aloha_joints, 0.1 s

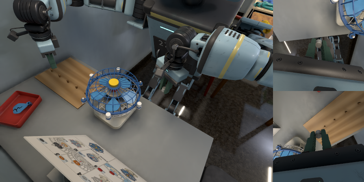R joints 131 55 -96 88 -84 95 -123, 551 -371 220, 1 -1 -100, -41 -91 1, 17. L joints 137 28 -95 122 106 -85 72, 377 73 221, 0 0 -100, -35 -94 0, 17. Torso joints 384. Base. Camera 789 164 644, -59 -31 -75, -55 83 10
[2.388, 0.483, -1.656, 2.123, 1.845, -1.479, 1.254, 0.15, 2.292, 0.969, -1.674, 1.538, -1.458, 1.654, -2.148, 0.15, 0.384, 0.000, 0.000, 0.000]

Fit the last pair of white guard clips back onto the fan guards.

[2.394, 0.322, -1.637, 2.039, 1.858, -1.460, 1.260, 0.00, 2.309, 0.869, -1.688, 1.540, -1.422, 1.641, -2.022, 0.00, 0.383, 0.000, 0.000, 0.000]
